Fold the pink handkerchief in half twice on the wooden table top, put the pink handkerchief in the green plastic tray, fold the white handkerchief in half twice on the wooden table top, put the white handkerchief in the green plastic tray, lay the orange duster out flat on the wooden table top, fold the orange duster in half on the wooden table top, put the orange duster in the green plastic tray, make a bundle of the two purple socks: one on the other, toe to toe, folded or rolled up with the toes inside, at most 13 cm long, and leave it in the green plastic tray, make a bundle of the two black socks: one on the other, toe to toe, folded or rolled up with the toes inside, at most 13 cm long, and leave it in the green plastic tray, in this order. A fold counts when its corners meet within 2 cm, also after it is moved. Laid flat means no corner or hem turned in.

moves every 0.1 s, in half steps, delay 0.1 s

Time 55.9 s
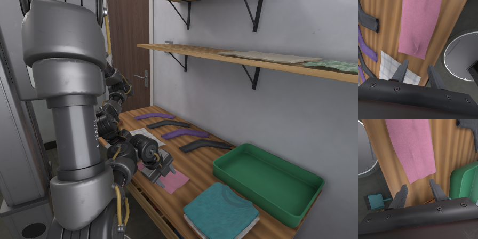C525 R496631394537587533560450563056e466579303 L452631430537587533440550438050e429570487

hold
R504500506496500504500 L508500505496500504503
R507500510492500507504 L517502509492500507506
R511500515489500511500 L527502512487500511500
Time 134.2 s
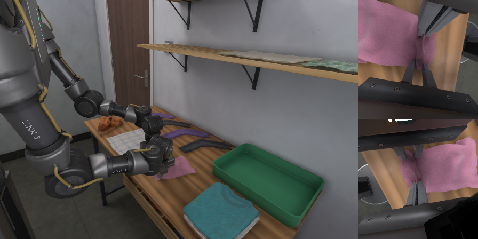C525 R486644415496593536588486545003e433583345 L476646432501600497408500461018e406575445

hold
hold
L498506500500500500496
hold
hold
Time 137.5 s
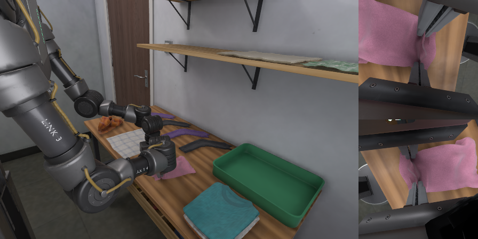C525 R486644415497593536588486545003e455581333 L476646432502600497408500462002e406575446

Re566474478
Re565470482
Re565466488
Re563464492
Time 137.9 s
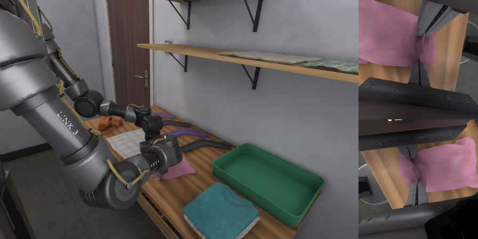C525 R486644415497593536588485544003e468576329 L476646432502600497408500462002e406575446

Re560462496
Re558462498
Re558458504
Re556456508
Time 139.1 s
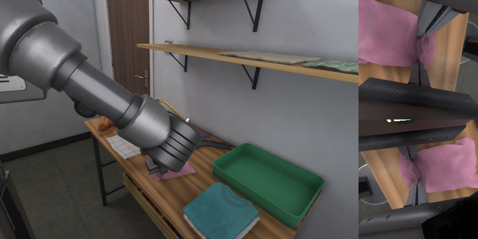C525 R486644415497593536588486545003e499550335 L476646432502600497408501461002e405575446

R498486498 L498482500503494490500
R498486498498498498500 L496480498503494490500
R498486498498498498500 L498480500503492490500
R496486498498498498500 L498480500505492490500
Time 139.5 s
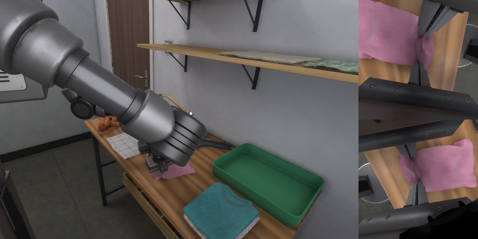C525 R486642415497593535588486546003e501548335 L476643432508600499410507458002e401577446

R496484498498498498500 L498478500505492490500
R494482496498498498500 L496476498503492490500
R494478496498496496500 L494476496501494492500
R492476495499496492500 L490476493501496492500
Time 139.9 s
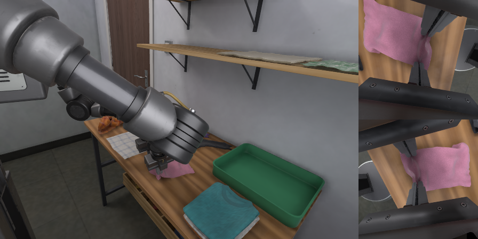C525 R485638414498594534587485547003e502546335 L475638432516599502413515452002e395580445

R490474493501496492500 L488474493503496492500
R487474491501496492500 L483474491503496492500
R485472489501494490500 L481472489503494492500
R483470489501494490500 L477472486501494490500
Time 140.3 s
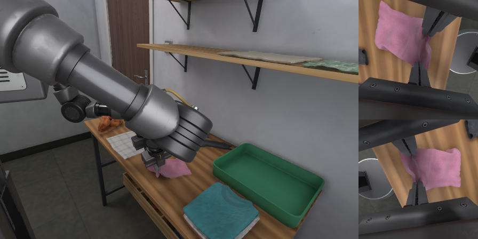C525 R483633413501594534585481550003e503545334 L473633430520598504415520450002e391581444

R481470487501496490500 L475470484501494490500
R479470487501496490500 L473472484501496490500
R479472487501494490500 L473474482503496492500
R477474484501494492500e508488503 L473476482502496494500
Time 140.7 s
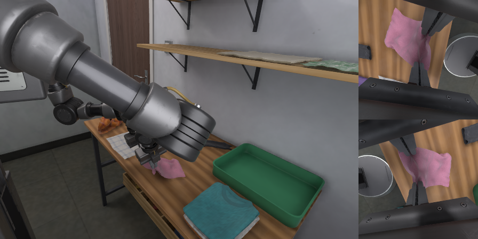C525 R479627410507594535581475552003e504543332 L468627427527596505419525447002e383584443

R475476482500496494500 L471476480500494496500
R473478480498496494500 L469476478500494496500
R471478478498496494500 L465476476500496494500
R469478478500496494500 L465478478502496494500
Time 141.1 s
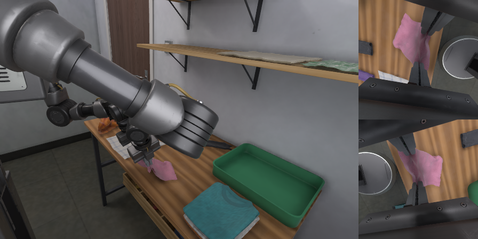C525 R474622406510593535578471555003e505542333 L462622423530595507422529445002e377585441

R467480478500496496500 L463482478502496496500
R467482478500496496500 L465484476500496496500
R467484478500496496500 L468486474500496496500
R469488478500496494500 L467488476500496496500
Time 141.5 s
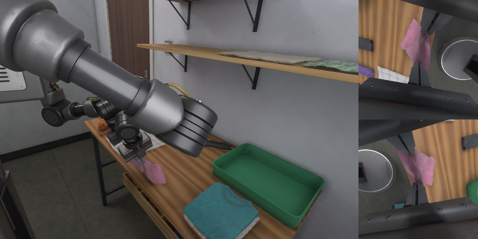C525 R468618402513593535576468557003e505542334 L455618419533594509425532443002e372586442

R471490478500496496500e499496522 L467490478502496498500
R471492480500496496500e500492526 L469492478500496498500
R473494480e498496524 L471494480502496498500
R473496480500498498500e495500522 L473494480
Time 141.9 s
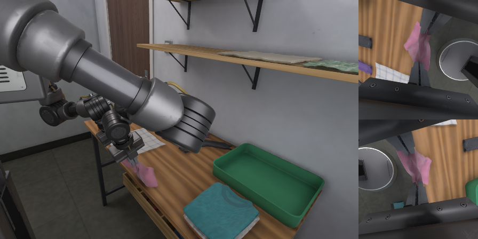C525 R462616397514592536573465559003e505542337 L449616414535593511427534441002e369586444

R475496480500498498500e496498526 L473494480
R475494482500496498500e498492532 L475494480500498498500
R477496483e498490536 L475496482e492502497
R479496485500498500500e498490538 L477498484
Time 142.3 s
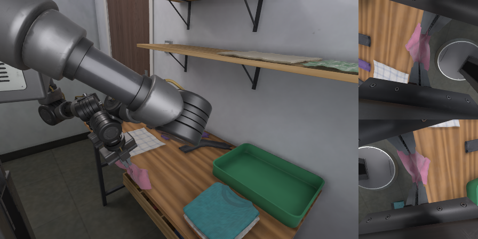C525 R457615394515592537572464560003e504541342 L443615410536592512428536440002e367586445

R481498487500498498500e495492544 L479498485500498500500
R481498487e493490548 L481498485
R483498487500498498500e491488550 L483498487502498500500
R485500487e491488550 L483498487
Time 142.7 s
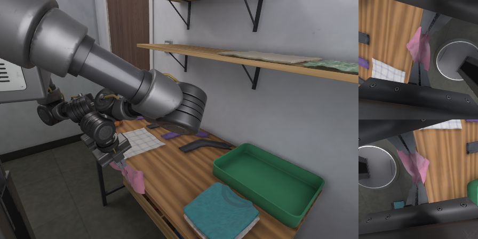C525 R453614391515591538570463561003e503539350 L439614407537592513429537439002e366586444

R485500489e489486553 L485498487500498498500
R485500489500498500500e482484557 L485498487500498498500
R487500491e478482561 L485500489
R490500493500498498500e479488553 L489500491
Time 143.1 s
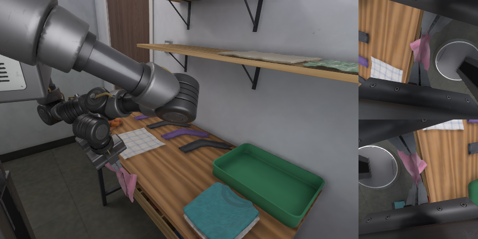C525 R449614388515591538570463561003e500536360 L436614404537592514430538439002e366586444

Re486492531 L494500496
hold
hold
hold
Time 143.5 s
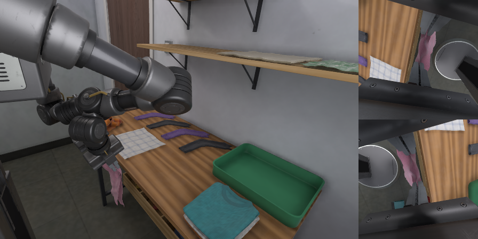C525 R448614387515591538569462562003e497535367 L434614403537592514430538439002e365586444

hold
hold
hold
hold
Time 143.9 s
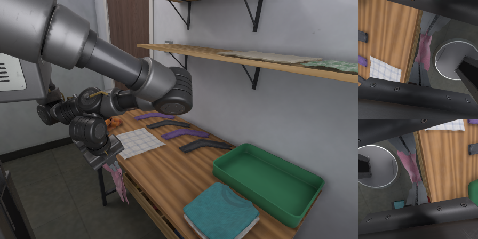C525 R448614387515591538569462562003e497535367 L434614403537592514430537439002e365586444

R500500498
hold
hold
hold
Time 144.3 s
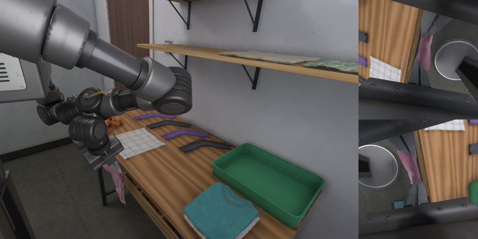C525 R448614387515591538569462562003e497535367 L434614403537592514430537439002e365586444

hold
hold
hold
hold
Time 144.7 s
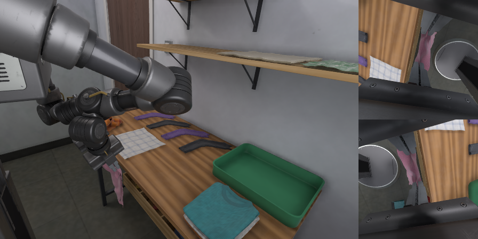C525 R448614387515591538569462562003e497535367 L434614403537592514430537439002e365586444

hold
hold
hold
hold
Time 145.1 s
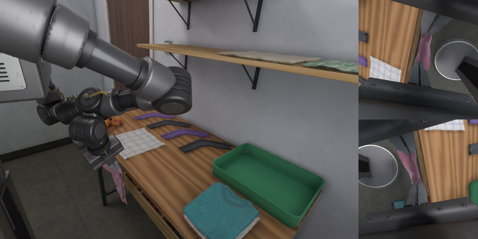C525 R448614387515591538569462562003e497535367 L434614403537592514430537439002e365586444

hold
hold
hold
R504502504 L504502504
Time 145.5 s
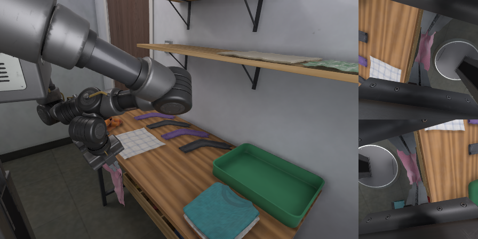C525 R448614387515591538569462562003e497535367 L434614403537592514430537439002e365586444

R508504506 L508504506
R511506509500500502500 L511504511500498502500
R511504509 L513504509
R513504509500500502500 L513506509
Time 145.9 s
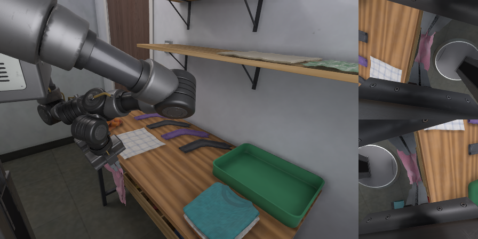C525 R450615389515591538569463562003e502536357 L436615405536592514431537438002e366586444

R511504511500500502500 L513506513498500500500
R513506513498500502500 L513506517498500502500
R515506515 L515508515
R515506515498500502500 L519508515498500502500
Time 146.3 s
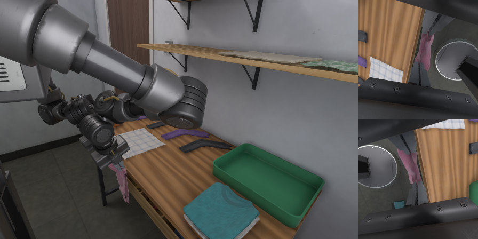C525 R452616390514592537570464562003e504536351 L438616407536592513430536438002e366586445

R517508515 L521508517
R519508517498500504500 L521508517498500502500
R521510517 L521510519498500502500
R523510519 L523510521
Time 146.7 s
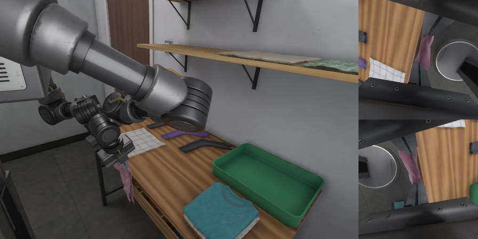C525 R456618394513593536570466562003e506536346 L442618410534593512430534437002e367586445

R523510519500500502500 L525510522498500502500
R523510521498500504500 L527510524498500504500
R525512522496500504500 L527512524498500504500
R527512524496500504500 L527512524496500504500
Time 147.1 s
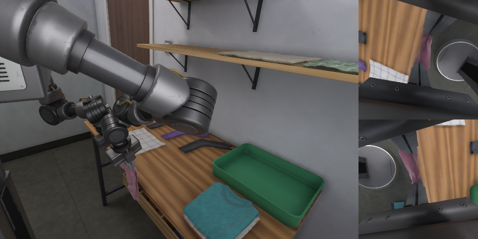C525 R460620398511593535571468563003e507535343 L447620414532594510429531437002e368586444

R527512524496500506500 L528512526496500504500
R527512524 L528512526496500504500
R527512522496498506500 L529512524498500504500
R527512524 L528514526496500504500
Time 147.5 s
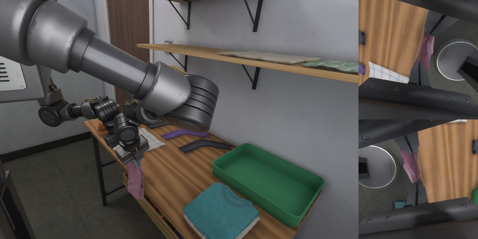C525 R466622403508594532572473564003e508534343 L453623419530595507428527436002e370586441

R527512524496500506500 L528512526496500504500
R525514524 L528512526496500504500
R525512522496500504500 L527510524498500504500
R525512522496500504500 L527510524498500504500
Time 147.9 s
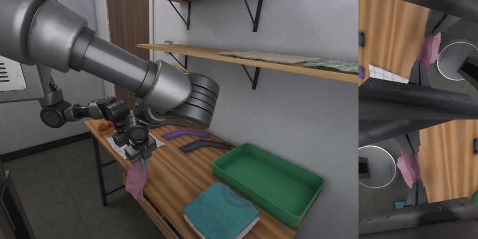C525 R471625407504596529573477565003e508533344 L459625424527596504427523436002e374585438

R525510522496500504500 L527510524498500504500
R523510519498500504500 L525510522496500504500
R521510519498500504500 L523510521
R521508517 L521508519498498502500
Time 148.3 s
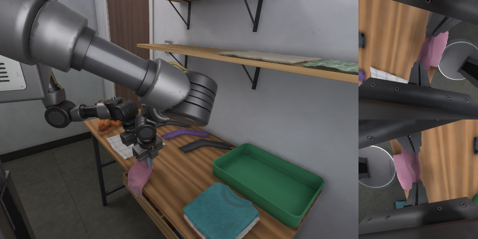C525 R476627412502596527573480565003e507532347 L464627429524597502426520435002e379585437

R519508517498500502500 L519508517498498502500
R517506515498500502500 L519506515498500502500
R517506515498500502500 L517506515
R517506513498500502500 L515506515500500502500
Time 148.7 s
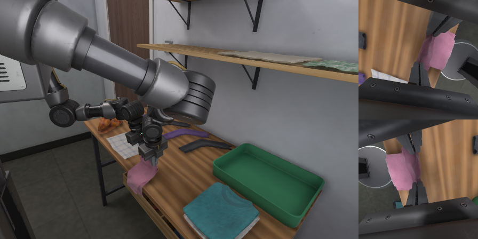C525 R480629415500597525574483565003e507532349 L468629433522597501426517435002e383584437

R515506513 L513506513498500504500
R513504513 L513504511
R511504511498500502500e499494514 L511504511
R511504509e499494514 L511504511500500502500
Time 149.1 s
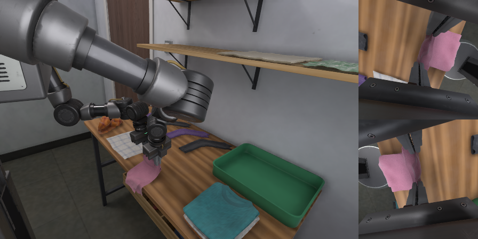C525 R483630418499597524574484566003e506532351 L471630435521598499426515435002e387583438

R509504509e497496512 L511504511
R506502506 L508502506
hold
hold
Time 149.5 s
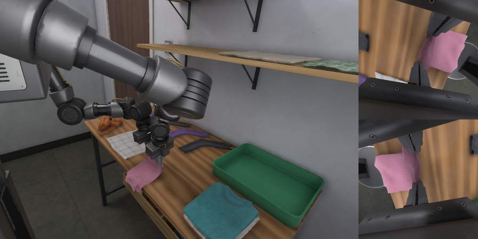C525 R485631420498597524574485566003e506532354 L473631437520598499426514435002e389582439

hold
R500500500
hold
hold
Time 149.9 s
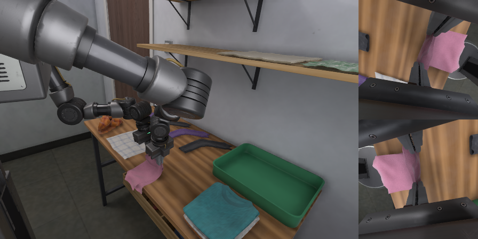C525 R485631420498597524574485566003e506532353 L473631437520598499426515435002e389582440

hold
hold
R504502502500500502500 L504502502
R508504506 L508504506
R511506511 L511506511500500502500
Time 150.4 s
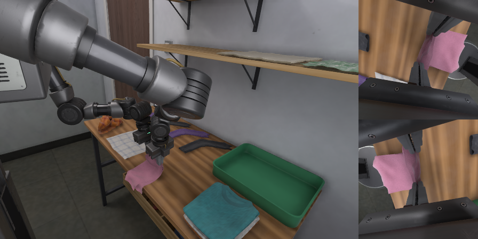C525 R485631420498597524574486566003e506532354 L473631437520598499426515435002e390582440

R511506511 L511506513
R513508513498500502500 L513508513500500502500
R515508513 L515508513500500502500
R519510515500500502500 L519510515500500502500
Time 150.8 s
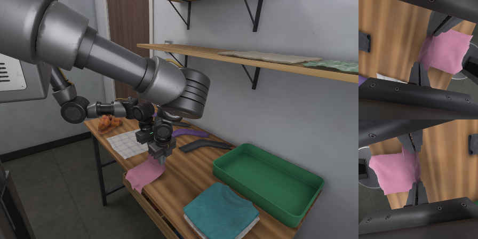C525 R488633422497597523574487566003e504532356 L476633440518598499426513434002e393580443

R521510517500500502500 L519512517500498504500
R521514519 L521514519500498504500
R521514519500498502500 L523514519500500504500
R521516519500498504500 L523514521
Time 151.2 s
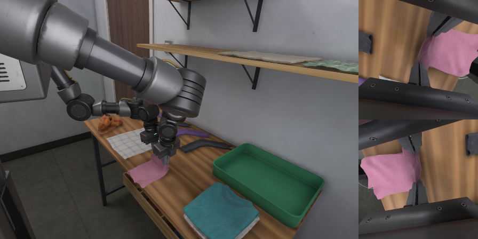C525 R492635426495597523574488566003e503533359 L480635443516599499426512434002e397579445

R523514519 L521514519500500502500
R521516519498500502500 L521514519500500504500
R521514517498500502500 L521512517
R517514515 L517512515500500502500
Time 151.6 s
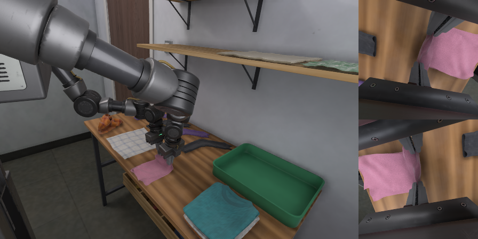C525 R496638429493597522574490566003e499534364 L484638447514599499425510434002e403575450

R517512513500500502500 L515512513500500502500
R513510511 L513510511
R513508511500500502500 L511508511500500502500
R509508509 L509508511
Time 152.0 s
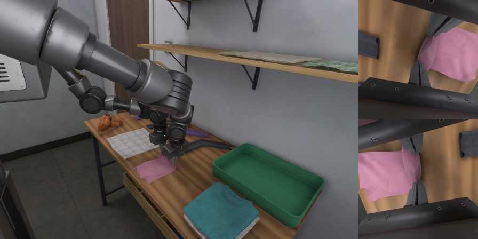C525 R499641432492597522574492566003e496536369 L488641450512599499425509434002e408572452

R508506506 L509506509
R504504504
hold
L500500500
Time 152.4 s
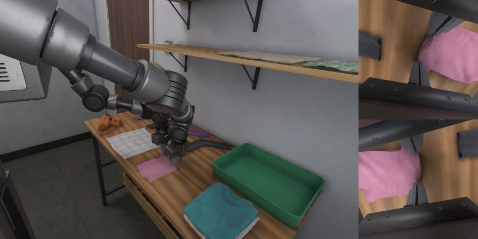C525 R501642434491597521574492567003e493537372 L489642452512599499425508434002e410571453

R500500500500500502500
R500500500
hold
hold
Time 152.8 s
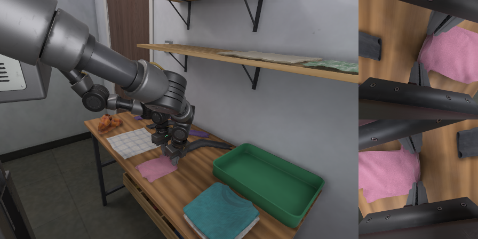C525 R501642434490597522574493566003e493537372 L489642452512599499425508434002e410571454

R498500500498500500500 L500502498498500502500
R498504498496500502500 L498504496496500504500
R496506498 L496508496496500504500
R496508496496500504500 L494510498498500504500
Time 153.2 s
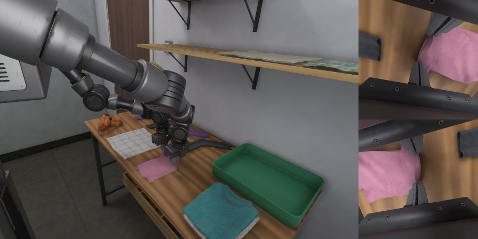C525 R501642434490597520574494566003e492537373 L489643451511599498425506434002e411570453

R494510494494500504500 L494510498498500504500
R494512494 L492514495496500506500
R492514494496500502500 L490518493
R493516492 L490518493
